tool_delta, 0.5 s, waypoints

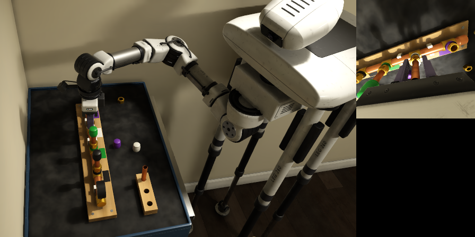R -167 844 827, 0 100 0, -17 0 99, 34. Base. Camera 923, 11 69 72, 99 -15 0

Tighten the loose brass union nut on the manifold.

R500500500500500500466
